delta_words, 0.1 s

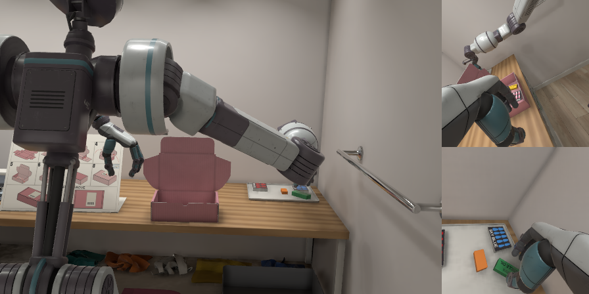R 353 459 1807, -1 100 0, 75 1 66, 39, tips 21 28 153, 30 87 154, 5 88 154. L -326 354 1465, -1 100 0, -100 -1 -9, 47, tips 21 -24 153, 30 -92 154, 6 -92 154. Base. Camera 1329, 1 17 98, 100 -3 0

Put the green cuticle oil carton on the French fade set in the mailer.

R right 2 down 27 away 2 tipaway 0 open 6t500497500i500503500m500503500 L away 1 close 1t500500500i500500500m500500500 B500500500
